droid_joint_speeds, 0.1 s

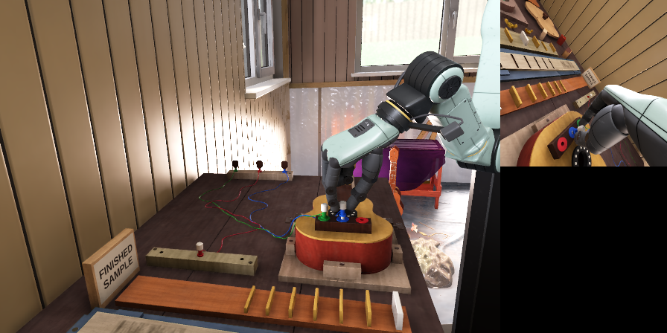R joints -10 4 124 -29 -95 17, 552 -14 136, -1 -22 -98, 93 -37 8, 3, tips 19 40 148, 21 71 150, 8 54 76, -13 52 68. Torso joints 709. Base. Camera 1000 447 397, -47 -84 -28, -87 50 -5

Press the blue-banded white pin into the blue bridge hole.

[0.00, 0.07, 0.09, -0.01, -0.14, -0.08, 0.89, 0.003, -0.034, 0.000, 0.000, 0.043, -0.009, 0.000, -0.020, 0.030, 0.000, -0.020, 0.040, 0.000, 0.000, 0.000, 0.00]
